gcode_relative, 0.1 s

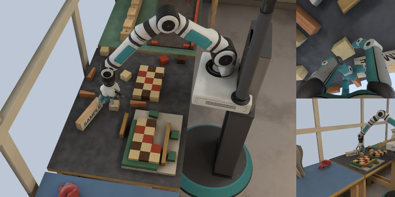R 604 187 50, -1 0 -100, 99 11 -1, 39, tips 0 28 100, 39 -13 147, 16 22 109, -16 22 109, -39 -12 147. Base. Camera 96 1303 1467, 17 -63 -76, -97 -25 -1

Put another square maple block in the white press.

G91 G1 X0.0 Y-0.2 Z-4.2 A0.0 B0.0 C0.0 S38.6
